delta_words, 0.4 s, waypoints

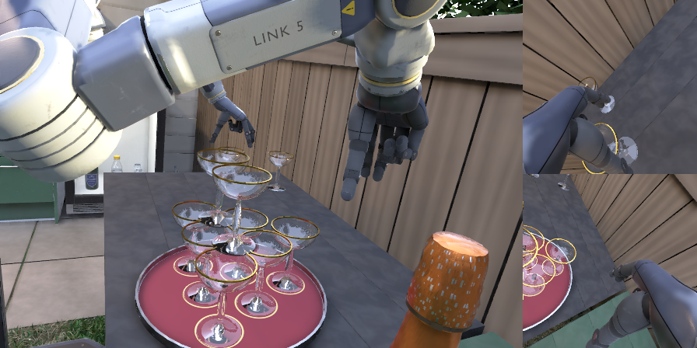R 144 126 434, 0 100 0, 49 0 87, 96, tips 15 -12 123, 24 106 124, 6 106 125, -10 40 66, -22 39 59. L -62 252 1117, 0 100 0, -99 0 -13, 96, tips 15 13 123, 24 -106 124, 7 -106 125, -10 -40 66, -21 -39 60. Base. Camera 1141, 4 30 95, 99 -13 0

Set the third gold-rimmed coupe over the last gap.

R right 0t500500500i500500500m500500500r500500500l500500499 L left 2 down 18 away 65 ccw 1 close 1t500500500i500500500m500500500r500500500l500500500 B500500500
